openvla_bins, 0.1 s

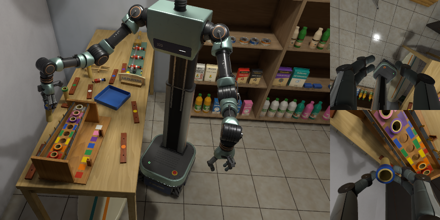R -629 -26 1388, -20 80 57, 70 52 -48, 34, tips 0 -26 145, 12 25 147, -12 24 147. L 248 262 1171, -5 74 67, -98 10 -17, 45, tips 0 31 145, 12 -30 146, -12 -31 147. Base. Camera 1260, 5 -74 -67

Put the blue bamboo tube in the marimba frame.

139 126 124 131 134 128 39 128 128 128 128 128 128 128 128 128 128 128 128 128 128 128 91 128 128 128 128 128 128 128 128 128 128 128 128
